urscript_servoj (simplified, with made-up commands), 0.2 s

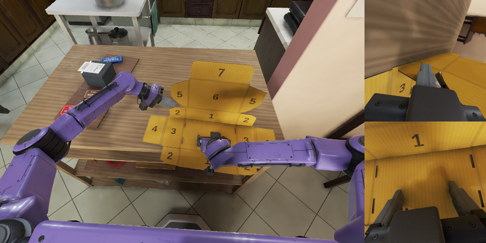R joints 74 41 74 125 -130 -95 127, 463 -96 841, 66 0 -75, -1 -100 0, 92. L joints 60 34 113 68 -41 -73 35, 598 75 888, 1 -82 -57, 1 -57 82, 0. Torso joints 748. Base. Head 3 55. Camera 121 5 1453, 57 3 -82, 6 -100 0
right: servoj([1.2892, 0.7229, 1.2896, 2.1891, -2.2637, -1.6531, 2.2215])
right: rq_move(6)
left: servoj([1.0440, 0.6015, 1.9708, 1.1930, -0.7143, -1.2817, 0.6142])
left: rq_move(255)
set_torso([0.748])
set_base([0.000, 0.000, 0.0000])
set_head([0.0586, 0.9643])

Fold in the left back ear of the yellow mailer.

right: servoj([1.3717, 0.7563, 1.3512, 2.1302, -1.9649, -1.5658, 2.0213])
right: rq_move(5)
left: servoj([1.0014, 0.6005, 1.9633, 1.1388, -0.7642, -1.1585, 0.5588])
set_base([0.000, 0.000, 0.0009])
